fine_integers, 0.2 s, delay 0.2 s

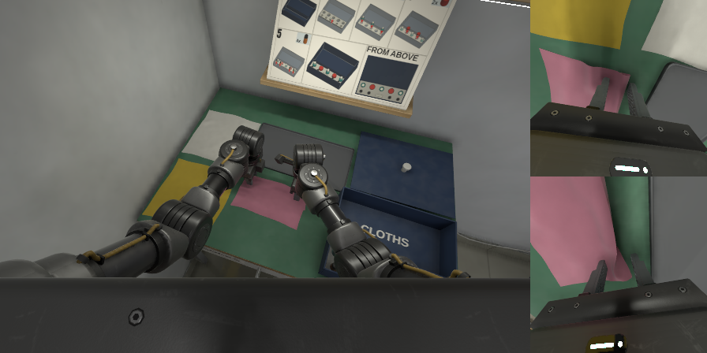R 504 -117 14, 0 0 -100, 94 -34 0, 43. L 560 48 14, 1 0 -100, 94 -34 1, 33. Base. Head 0 60. Camera 116 0 783, 50 0 -87, 0 -100 0
50363,-11664,1359,25658,18086,-53,4315,55971,4765,1406,25677,18018,74,3299,0,0,0,8,10456

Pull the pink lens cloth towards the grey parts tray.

50375,-11656,1140,25653,18092,-82,3912,55877,4888,1279,25723,18047,-38,2994,18,0,1,32,10463
